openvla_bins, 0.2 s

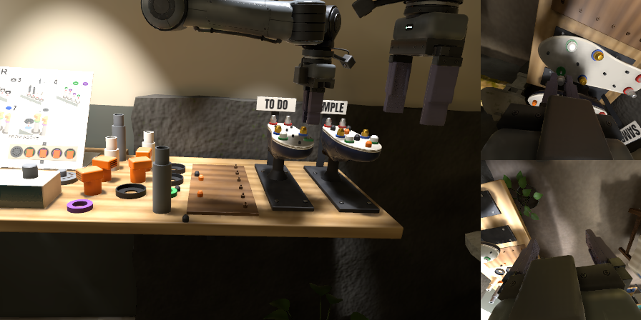R 240 -71 522, -6 96 27, 8 28 -96, 94. L 162 -96 859, -6 96 27, -24 -27 93, 17. Base. Camera 345, 6 -96 -27

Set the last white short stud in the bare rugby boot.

128 128 128 128 128 128 255 128 130 128 130 128 128 26 128 128 128
